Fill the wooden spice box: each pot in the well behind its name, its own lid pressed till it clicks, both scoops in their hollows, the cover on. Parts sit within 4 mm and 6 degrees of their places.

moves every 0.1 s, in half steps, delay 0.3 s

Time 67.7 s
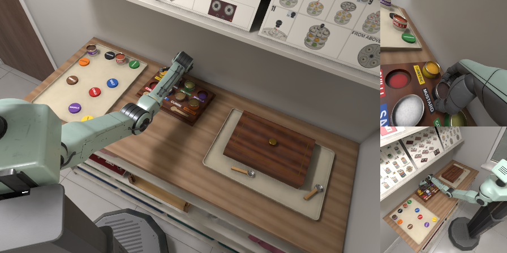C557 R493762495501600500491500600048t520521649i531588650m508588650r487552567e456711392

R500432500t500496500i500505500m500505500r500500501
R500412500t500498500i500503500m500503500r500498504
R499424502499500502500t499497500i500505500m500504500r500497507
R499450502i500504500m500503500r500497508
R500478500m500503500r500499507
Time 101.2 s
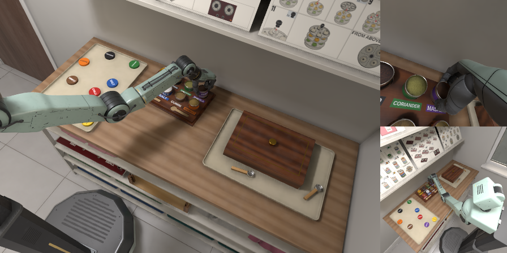C557 R527759475505600495577499564045t519523648i531587650m508587650r487551567e435709403

R502506497505500504500
hold
hold
R501500498
hold
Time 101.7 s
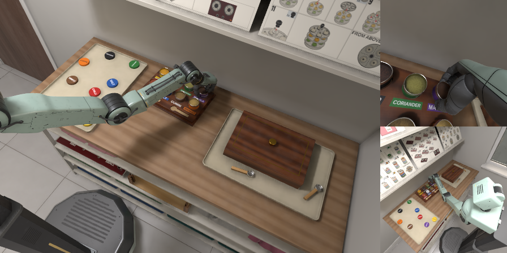C557 R527761474500600501577499564045t519523648i531587650m508587650r487551567e437709401

R500500500t502521496i499489498m500490497
R499502502t501507499i500496499m500496499
Rt500499500i500501500m500501500
R500500500
Ri500501500m500501500
R500488500t500500499i500501500m500501500
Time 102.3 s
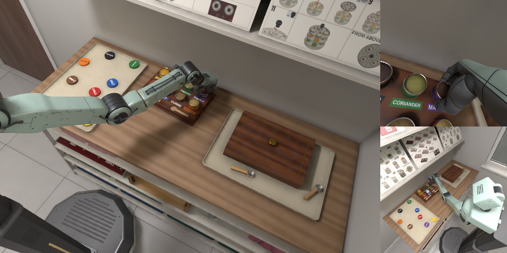C557 R527762474500600501577499564046t519522648i531587650m508587650r487551567e437709401

R500472500t500498500i500503500m500503500
R498454499t500495500i500506500m500506500r500499504
R494446498t500498501i500502500m500503500r500498506
R474462494t500497500i500504500m500504500r500497507
R448484492t500497500i500504500m500504500r500499507
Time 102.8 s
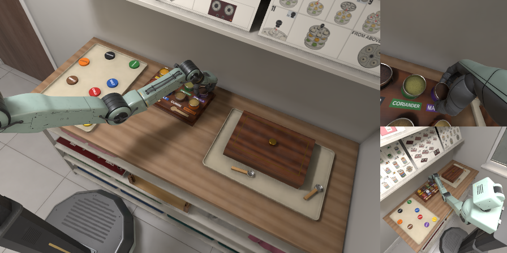C557 R527758474500600501577499564052t519520648i531591650m508591650r487551567e437709401

R426496490499498502500r500499506
R416498487r500500504
R407500485499498502500r500500502
R398502483499496502500t501500500
R394502482r500500501
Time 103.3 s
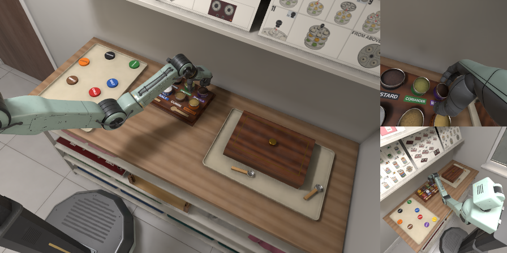C557 R515750472501600501577499564063t519515648i531597650m508597650r487548578e427721397

R393502484498496503500
R393502484498494503500
R393502484
R391502483498496503500
R391502483498496503500
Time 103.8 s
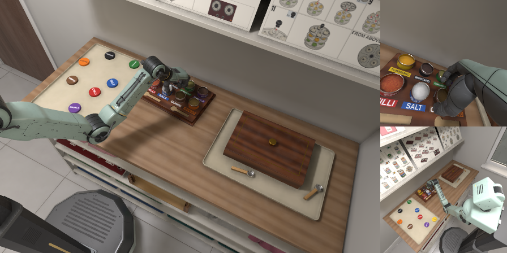C557 R487750467501600501575498566064t520515648i531597650m508598650r487548580e409736391

R393502484499496502500
R394502482499496502500
R394502482498496503500
R393502484498496503500
R393502484499494502500
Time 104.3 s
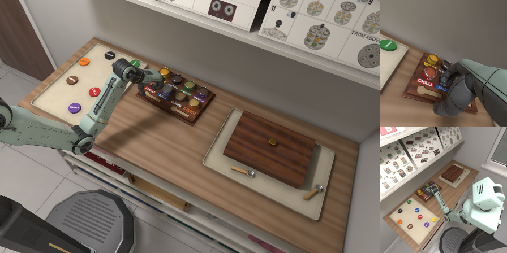C557 R457750462501600501572498569064t520515648i531597650m508598650r487548580e392746383

R391502483m501500500
R391500483498496503500
R393500484498496503500
R394502482499496502500
R393504484499496502500
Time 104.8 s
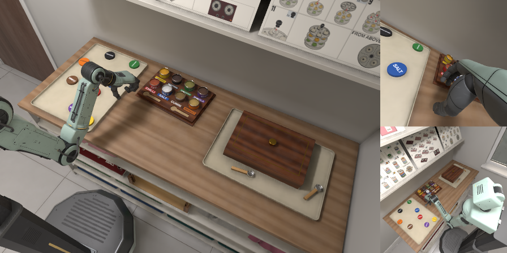C557 R427750457501600501570498572064t520515648i531597650m508598650r487548580e378751373

R391504483498496503500
R393506484498494503500
R393510484
R394516482500496503500
R401526483500496503500
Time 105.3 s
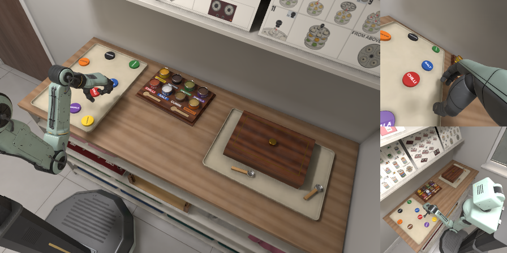C557 R397750452501600500567499574064t520515648i531597650m509597650r487548580e369753364

R413534487
R438538491
R468534495499498502500
R488524498
hold
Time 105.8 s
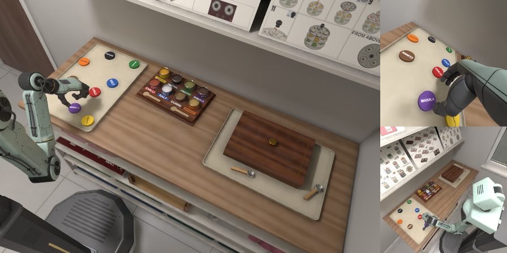C557 R371757448501600501565499576064t520515648i531597650m509597650r487548580e367753354

hold
hold
hold
hold
hold
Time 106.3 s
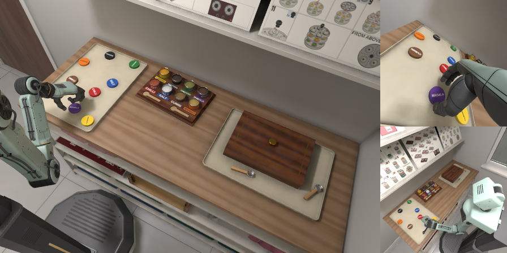C557 R369761447500600500565500576064t520515648i531597650m509598650r487548580e368753353

R501512498
R502524497
R501528498
R500526500t500502500i499498500m500498500
R500520500t500505500i499495500m500495500
R500514500t500505500i500495500m500495500
Rt500505500i500495500m500495500
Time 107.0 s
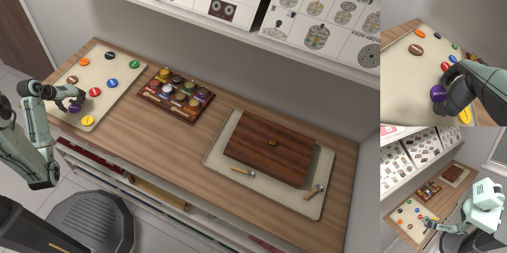C557 R369766447500600500565500576064t520515648i531597650m509597650r487548580e369753349

R500502500499500502500t500499500i500495500m500495500
Rt499500500i500499500m500499500
R500504500t500505500i500499500m500499500r500500499
Rt500509500m500499500r500500496
hold
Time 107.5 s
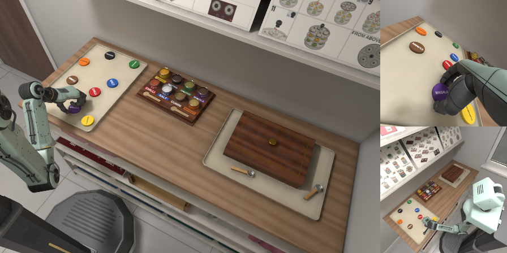C557 R369768447500600500565500576055t520517649i531590650m509591650r487548580e369753348

R500506500i500497499m500496499r500500496
Rr500500497
Ri500497500r500500497
Rt501507499r500501497
hold
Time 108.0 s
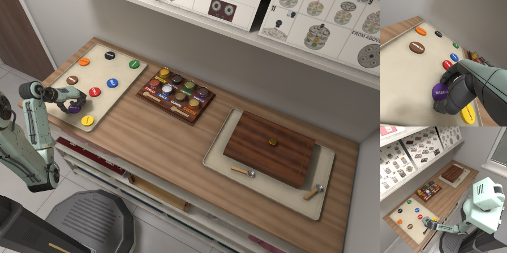C557 R369768447500600500565500576053t519519649i531591650m509592650r487548575e369753348

Rr500501497
R498502499
R500490500
R502474501r500501499
R509452502
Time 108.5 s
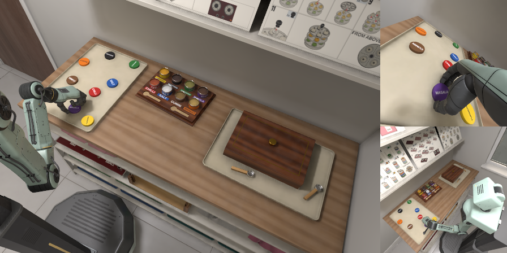C557 R369768447500600500565500576053t520519649i531590650m509592650r487550570e369753348

R523438503
R554444510
R586458514501502498500
R603472515
R607482516
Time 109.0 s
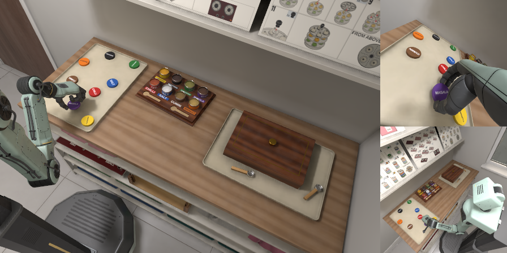C557 R373757448499600500564500576053t520519649i531591650m509592650r487551569e367753356

R609490517501502496500
R610494519
R610496519502502497500
R609498517504504495500
R609500517
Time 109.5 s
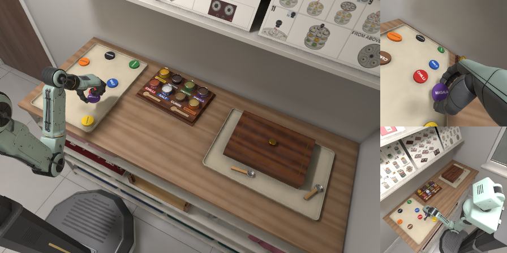C557 R402751452500600501565499576053t520519649i531591650m509592650r487551569e372752366

R609500517502502497500
R610500519502502497500
R610500519504504495500
R610500519
R608500519502502497500
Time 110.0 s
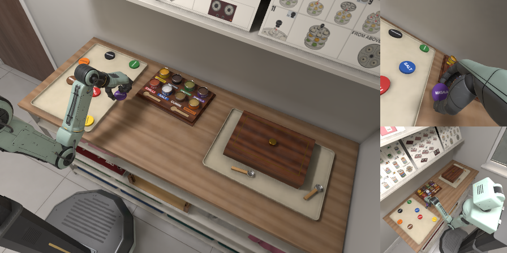C557 R433750457501600502567497574053t520519649i531591650m509592650r487551569e383749375

R608498519502502497500
R610498519504504495500
R610500519
R608500519502502497500
R609500520504502495500
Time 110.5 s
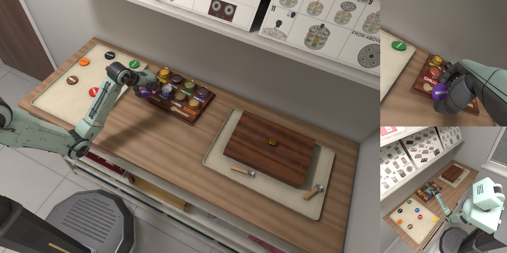C557 R463750462503600504568495573053t520519649i531591650m509592650r487551569e398743384

R609500520
R609500517502502497500
R608500519504504495500
R606500521
R602498520502502497500
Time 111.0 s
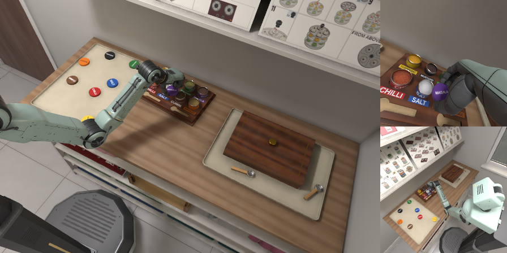C557 R494750467505600505569493572053t520519649i531591650m509592650r487551569e416732391

R593498518502502497500
R580502515
R551508510
R522514507
R503512505
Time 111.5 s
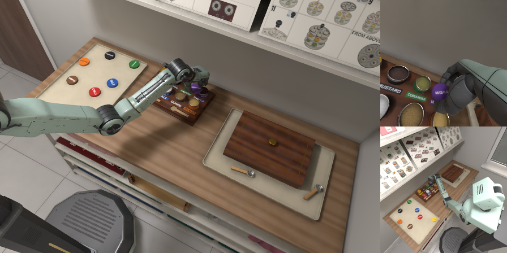C557 R522750472506600506571492570053t520519649i531591650m509592650r487551569e434715397

hold
hold
R499502502501500498500
hold
R500500500
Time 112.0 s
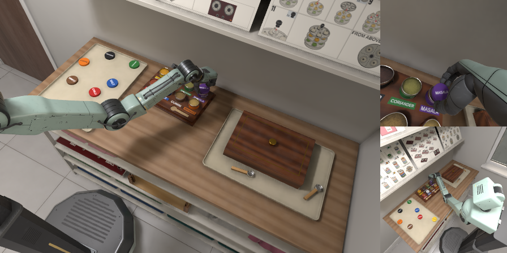C557 R527751473507600507571490570053t520519649i531591650m509592650r487551569e435714397

Rt500507499i499497499m500497500
hold
hold
R495508503500500503500
R492516507499500504500
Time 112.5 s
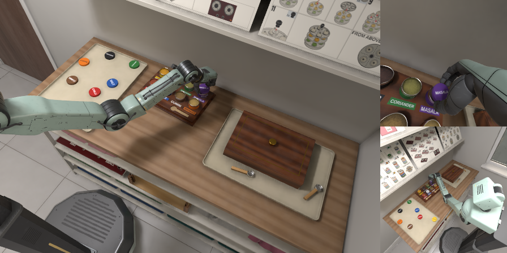C557 R527752473507599507570490570053t520519649i531591650m509592650r487551569e435714397

R496518505
R499514502
R503508502
R505504507499500502500
R507506508491500508500
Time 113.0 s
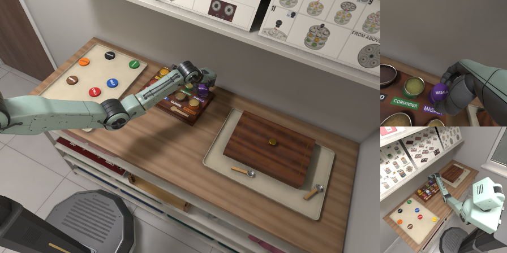C557 R527755474506600507571491570053t520519649i531591650m509592650r487551569e435714397

R505508507486500514500
R503504502490500510500
hold
hold
R500502500t500511499i500496500m500496499r500500501
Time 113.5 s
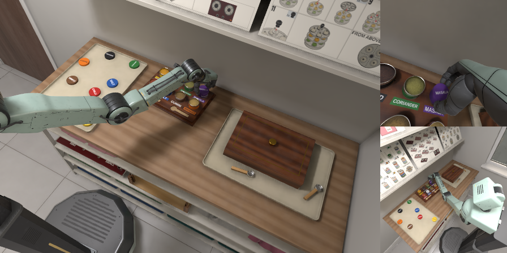C557 R527757475498600500571501571053t520519649i530590650m509592650r487551569e440704401

R500506500t501520497i499491499m499491498
R500510500t502531493i499486498m499486496
R500512500t502533492i499485497m499485496r500500499
R500518500t502534492i498485497m500484496r500501498
R500520500i498485497
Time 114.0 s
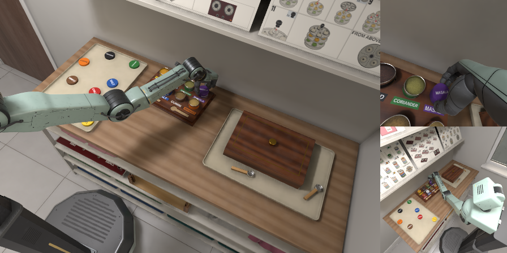C557 R527757475498600499571502571051t520520648i531589650m508591650r487551570e440705401

R500520500t502533492
Rm500485496
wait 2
R501510498t501517497i499493499m500492498
R501502498t499500500i500499500m500499500
R500500500t500499500i500501500m500501500
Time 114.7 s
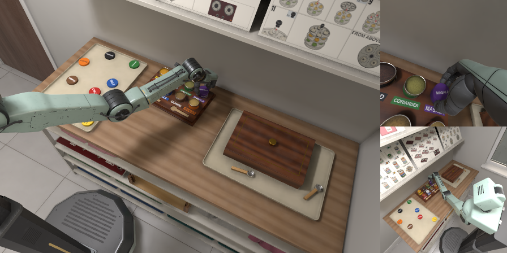C557 R527758475499600500571501571050t520520648i531588649m508590649r487552568e440705402

R500498500
Rt500501500i500501500m500501500
R500496500t500500499i500501500m500501500
R498486499t500496500i500505500m500505500r500500501
R492474501t500495500i500508500m500507500r500498505
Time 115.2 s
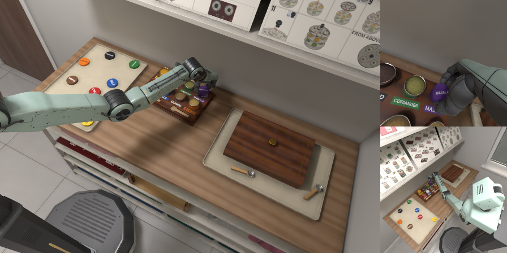C557 R527757475498600499571502570055t520517649i531590650m508592650r487552568e440705402

R469470504t500497500i500506500m500504500r500499506
R444470506r500499507
R424476509t500501500r500499506
R407482511499498502500r500498505
R399490512499496502500
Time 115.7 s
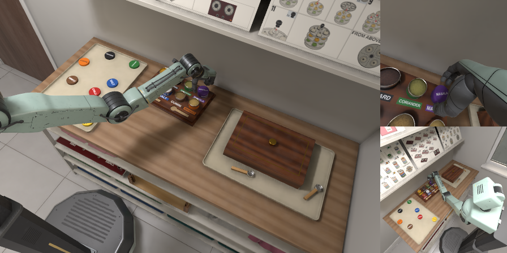C557 R521751475499600500571501570065t520513648i531598650m508598650r487550574e435710401

R393494512499496502500
R390496513499496502500
R390498513499496502500
R390500513498496503500
R392502514498496503500
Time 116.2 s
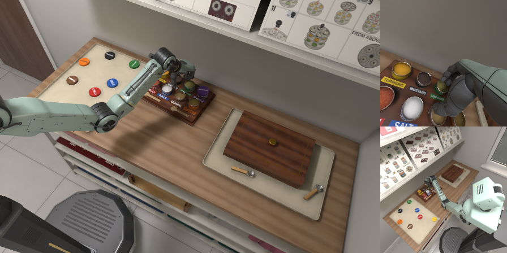C557 R493747478500600500569500572065t520514648i531598650m508598650r487548579e419726400

R393502512499496502500
R390502513499496502500
R390500513499496502500
R390500513499496502500
R392502514499496502500
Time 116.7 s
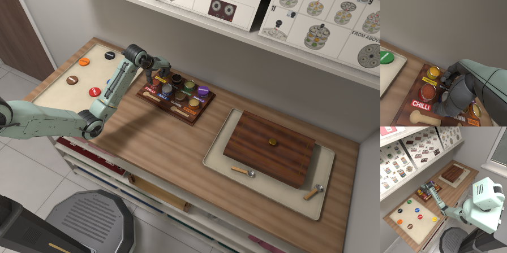C557 R463747481500600500567500574065t520514648i531598650m508598650r487548579e403736398

R392502514499496502500
R392500511499496502500
R392500511499496502500
R393500512499496502500
R392500514499496502500
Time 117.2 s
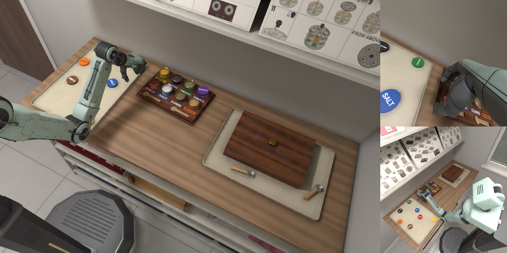C557 R433747485500600500564500576065t520514648i531598650m508598650r487548579e389741396

R393500512499496502500
R393500512502496501500
R393500512502496501500
R393502512499496502500
R393504512499496502500
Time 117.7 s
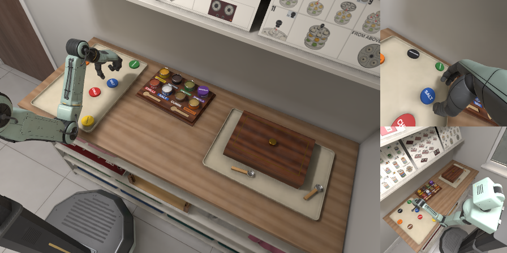C557 R406747488500600500562500578065t520514648i531598650m508598650r487548579e378743396

R393506512
R394512511500496500500
R396520509
R406532509499496502500
R420544511
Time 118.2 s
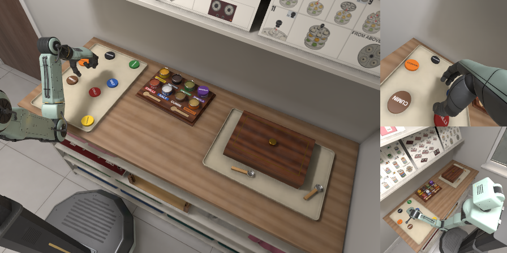C557 R374749491500600500559500580065t520514648i531598650m508598650r487548579e364743396

R445546508
R473538502
R493524499
R500510500
hold
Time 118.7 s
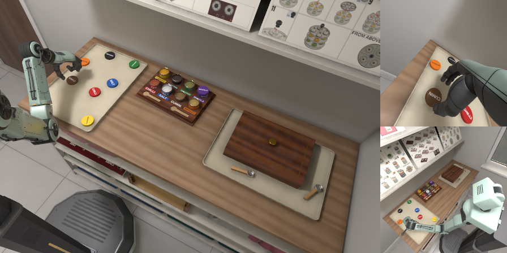C557 R355759493500600499558501581065t520514648i531598650m508598650r487548579e358744393

hold
hold
hold
hold
R501512498
R501524496503500500500
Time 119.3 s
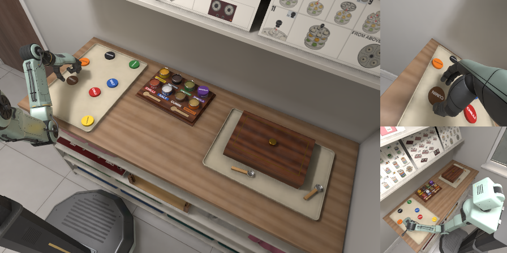C557 R355761493500600499558501582065t520514648i531598650m508598650r487548579e358744393

R500528497
R500528500500500500500t500502500i500498500m500498500
R500522500t500505500i500495500m500495500
R500514500
Rt500505500i500495500m500495500
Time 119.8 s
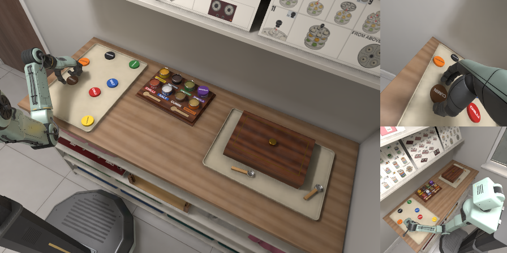C557 R355766493500600500558500582064t520515648i531598650m508597650r487548579e359746390

Rt500504500i500495500m500495500
R500502500t500499500i500495500m500501500
R500504500t500501500i499500500m500499500
Rt500506500i499500500m500498500r500500498
Rt500508500r500500496
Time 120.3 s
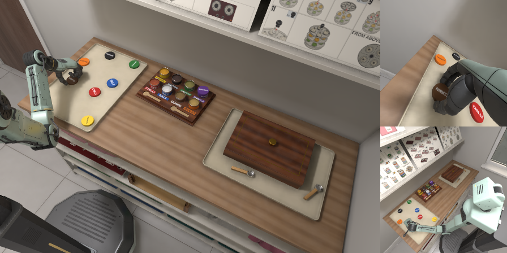C557 R355768493500600500558500582054t520518649i531590650m508592650r487548579e359746389

Ri500498500m500497500
Rt500507499i500496499m500496499r500500496
Ri500496500r500500497
Rr500500497
Rr500501497
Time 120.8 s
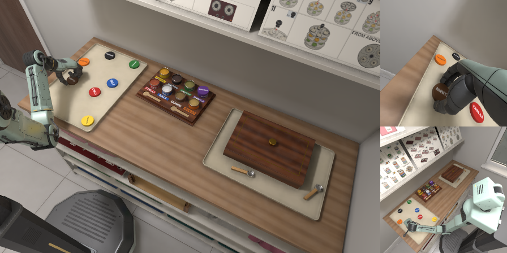C557 R355768493500600500558500582053t520519649i531591650m508592650r487548575e359746389

hold
R501502498
R501490498r500501498
R501474498
R508456499
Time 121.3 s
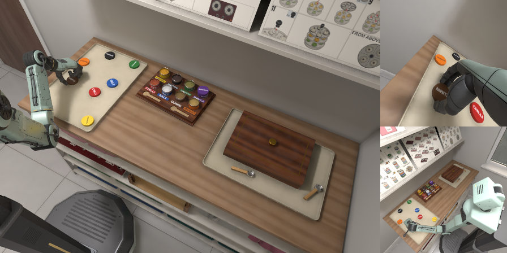C557 R355768493500600500558500582053t520519649i531591650m508592650r487549571e359746389

R524450496
R556456491
R585470483501500498500
R601480478
R607484478501500498500
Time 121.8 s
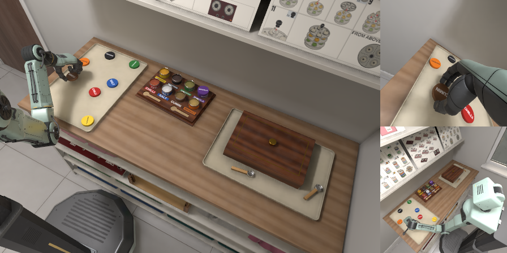C557 R361757492500600500558500582053t520519649i531591650m508592650r487550569e361745392

R607490478501500498500
R606494479501500498500
R606494479502500497500
R607494478
R607496478502500497500
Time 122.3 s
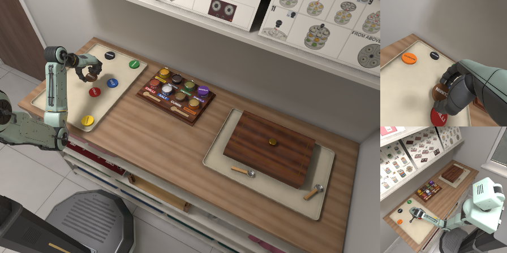C557 R390754486500600502557498582053t520519649i531591650m508592650r487550569e371747387

R607496478
R607496478
R607496478502502497500
R609496479
R607494478502500497500
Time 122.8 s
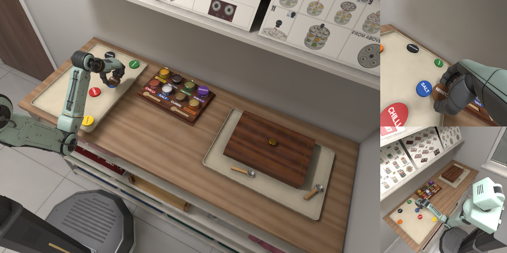C557 R421752480502600504557496582053t520519649i531591650m508592650r487550569e381747385

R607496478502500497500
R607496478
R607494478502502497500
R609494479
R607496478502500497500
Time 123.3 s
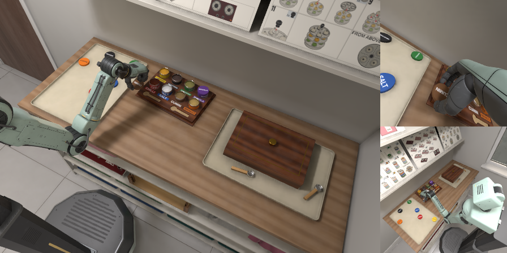C557 R451751474503600505557494582053t520519649i531591650m508592650r487550569e393744386

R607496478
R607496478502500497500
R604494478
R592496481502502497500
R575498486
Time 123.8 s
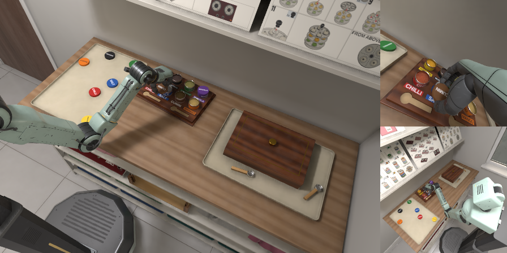C557 R481750468505600507557491582053t520519649i531591650m508592650r487550569e409738387

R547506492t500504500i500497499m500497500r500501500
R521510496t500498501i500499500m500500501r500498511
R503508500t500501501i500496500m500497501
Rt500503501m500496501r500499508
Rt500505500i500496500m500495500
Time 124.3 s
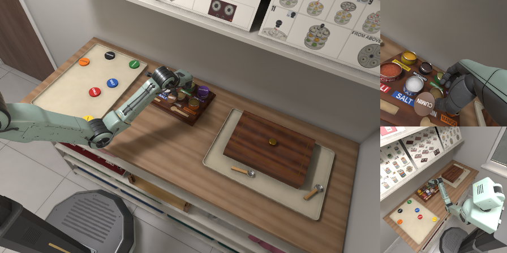C557 R499751464505599508557490581041t520526648i531586649m508587649r487549572e418733387

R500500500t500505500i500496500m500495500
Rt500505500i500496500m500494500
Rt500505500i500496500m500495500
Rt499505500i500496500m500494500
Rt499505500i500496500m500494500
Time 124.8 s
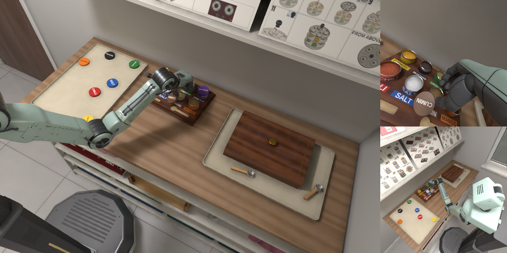C557 R499751464506599508557490581030t520532649i531580650m508580650r487548580e418733387

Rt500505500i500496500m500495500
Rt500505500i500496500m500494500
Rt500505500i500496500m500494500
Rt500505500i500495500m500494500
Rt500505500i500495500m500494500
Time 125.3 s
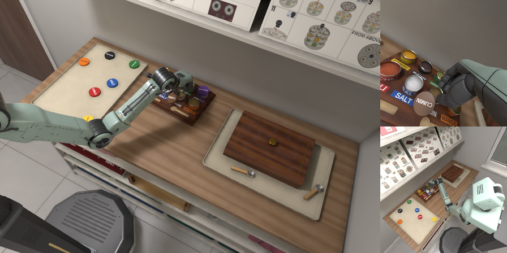C557 R499751464506599508558490581014t520539649i531574650m508572650r487548580e418733387

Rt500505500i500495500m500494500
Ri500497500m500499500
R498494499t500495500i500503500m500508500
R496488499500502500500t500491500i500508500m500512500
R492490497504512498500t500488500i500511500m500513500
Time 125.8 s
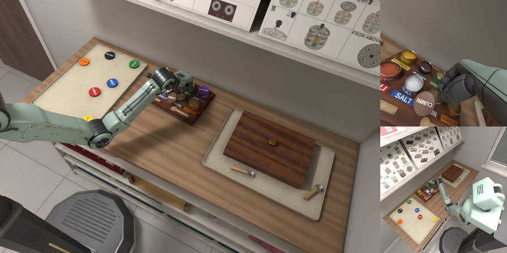C557 R499751464506599508558490581000t520547649i531567650m508563650r487548580e418733387

R487496494510524497500t500488500i500511500m500512500
R482502493514530496500t500489500i500511500m500511500
R484502495514530496500t500489500i500511500m500511500
R485502493514532496500t500489500i500511500m500511500
R487502494512532494500t500489500i500511500m500511500
